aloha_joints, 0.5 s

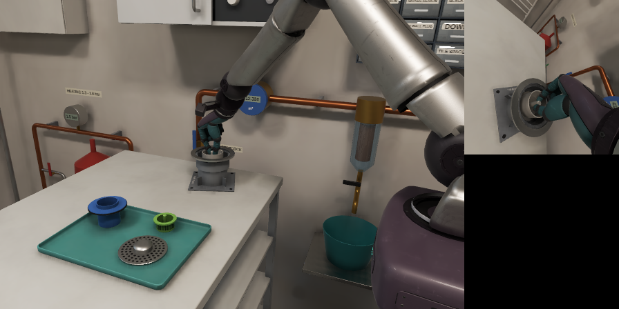R joints 15 47 -11 82 10 14 -16, 649 -248 98, -6 -15 -99, 96 -28 -2, 0, tips 17 35 124, 18 56 126, 6 45 63, -10 43 56, -22 42 51. Torso joints 730. Camera 127 579 452, 45 -82 -35, -87 -49 2
[0.260, 0.818, -0.193, 1.439, 0.180, 0.252, -0.273, 0.00, 0.017, 0.035, 0.124, 0.018, 0.056, 0.126, 0.006, 0.045, 0.063, -0.010, 0.043, 0.056, -0.022, 0.042, 0.051, 0.730]

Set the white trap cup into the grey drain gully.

[0.277, 0.904, -0.166, 1.440, 0.184, 0.161, -0.277, 0.01, 0.020, 0.052, 0.118, 0.019, 0.039, 0.119, 0.006, 0.045, 0.063, -0.010, 0.043, 0.056, -0.022, 0.042, 0.050, 0.730]
